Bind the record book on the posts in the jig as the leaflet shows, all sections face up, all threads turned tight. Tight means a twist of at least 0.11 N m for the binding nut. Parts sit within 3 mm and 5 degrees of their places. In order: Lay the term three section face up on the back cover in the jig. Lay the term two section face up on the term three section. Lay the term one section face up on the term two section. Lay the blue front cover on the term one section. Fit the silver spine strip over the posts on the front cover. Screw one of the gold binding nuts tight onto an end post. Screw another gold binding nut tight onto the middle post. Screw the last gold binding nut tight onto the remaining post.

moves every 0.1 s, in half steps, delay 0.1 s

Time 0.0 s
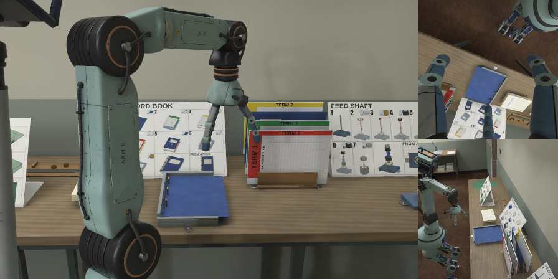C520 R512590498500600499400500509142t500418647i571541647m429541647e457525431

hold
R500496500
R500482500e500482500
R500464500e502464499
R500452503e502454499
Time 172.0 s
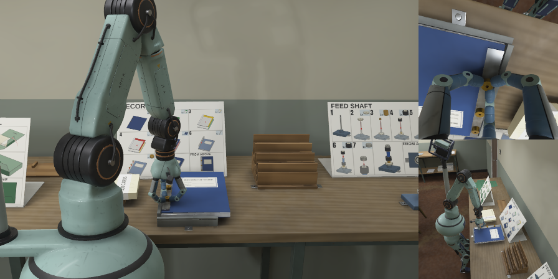C520 R468660544500600500404500529015t500483631i513506631m490510632e452515519

Rt500507495i487496491m510490491
Rt500509495i485495490m511488490
R501498502500504500500t500511493i483494487m513487487
R501498502500526500500
R501500502500544500500i483494488
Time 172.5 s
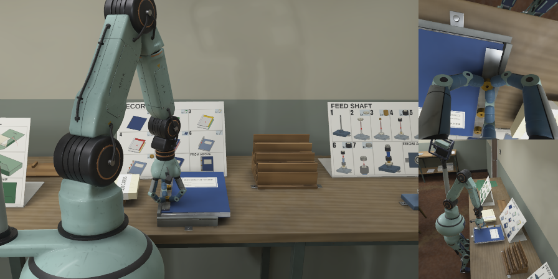C520 R468660544500600500405500532014t500483631i513506631m489510632e452515519

R502500499500534500500t500509494i484495489m512488489
Rt500511493i483495488m513487487
hold
hold
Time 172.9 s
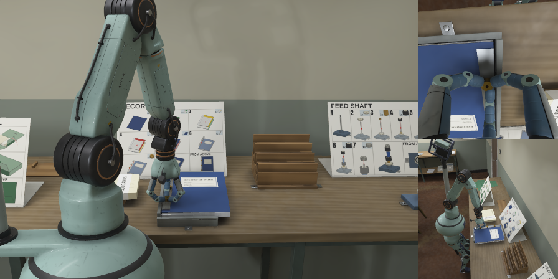C520 R468660544500600500414500552014t500483631i513506631m489510632e452515519

R501500502500544500500m513486487
R501500502500582500500
R502498499500562500500
R502498499501522502500
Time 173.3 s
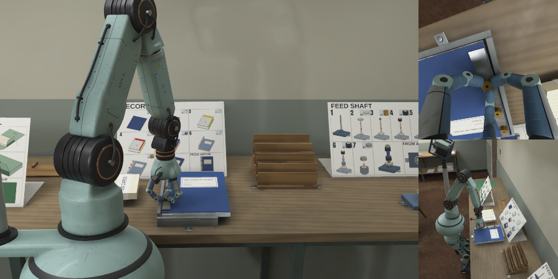C520 R468660544500600500434500575014t500483631i513505631m489510632e452515519

Ri482496488
hold
R500500500
R497500500500492500500
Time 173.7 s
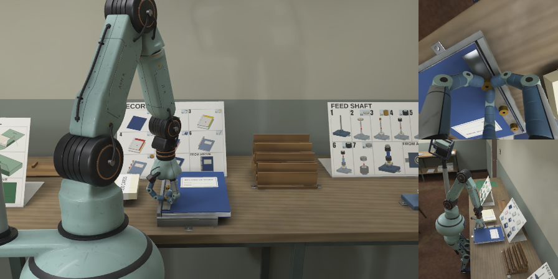C520 R468660544500600500441500581014t500483631i513505631m489510632e453515519

R497498500500484500500i482497488m513485487
R494500500500484500500
R494500500500488500500
hold
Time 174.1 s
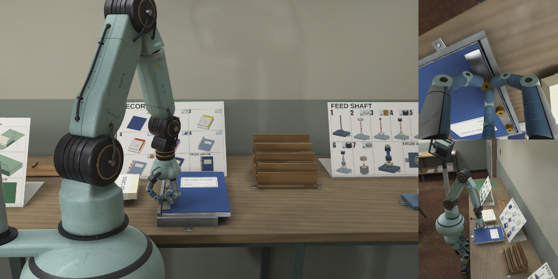C520 R468660544500600500434500575014t500483632i511506631m488509632e452515519

R497500500
hold
hold
R494500500
R492500499i485497489
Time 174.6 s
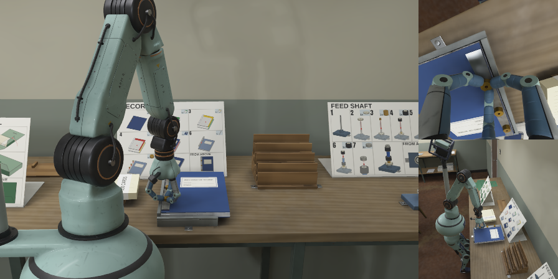C520 R467660544500600500432500573014t500483632i510506631m487509632e452515519

hold
hold
hold
R499498498t500506496i493497495m508493493
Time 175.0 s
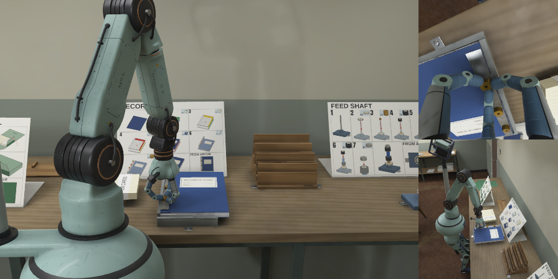C520 R467660544500600500432500573014t500482632i509508631m487508633e452515519

R500498500t500501500i500499500m501500500
R503496500t500498500i502500500m498501500
R504490499500500500500t500496500i504501500m496502500
R504476499t500489499i512505500m489505499
R503460497t500486502i520509501m484508500
R511444491t500490502i516507502m488506501
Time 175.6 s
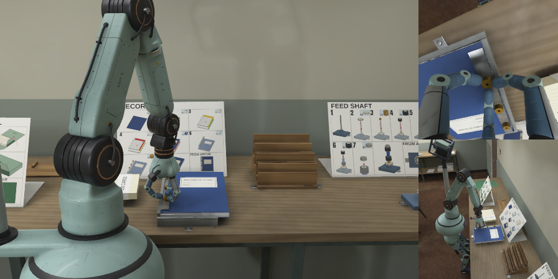C520 R467657544500600500432500573024t500477632i514510631m483511633e451513517

R521430482i509504502
R536424472i502501501
R546422464
R547428463
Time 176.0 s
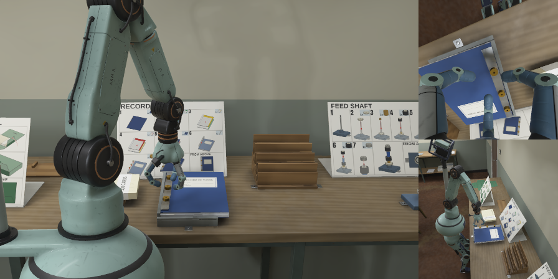C520 R472643540500600501432500573050t500467634i529517633m472517633e446506502

R545436467
R535452473
R524468482
R513484491
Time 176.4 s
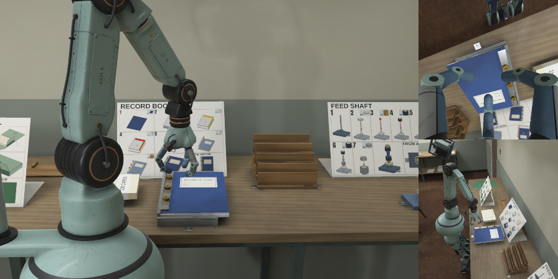C520 R481629533500600501432499574050t500467634i529517633m472517634e441502490

hold
R500500500
hold
hold
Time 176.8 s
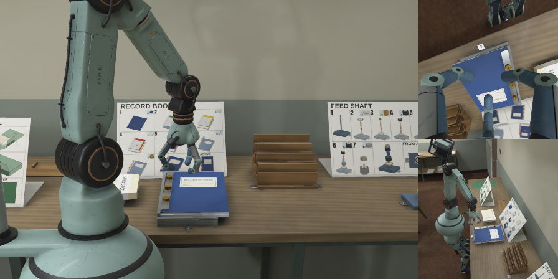C520 R483627532500600500432500574050t500467634i529517633m472517634e440502489

hold
hold
hold
hold
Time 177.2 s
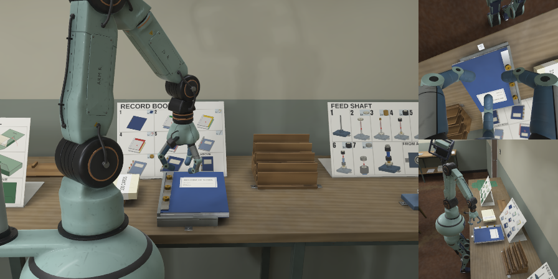C520 R483627532500600500432500574050t500467634i529517633m472517634e440502489

hold
hold
hold
hold
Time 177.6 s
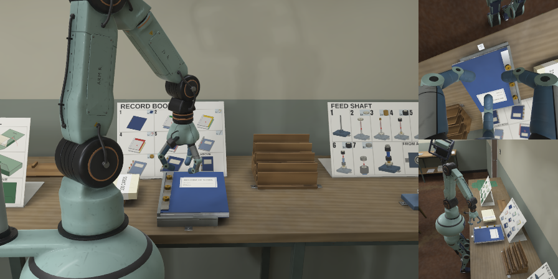C520 R483627532500600500432500574050t500467634i529517633m472517634e440502489

done
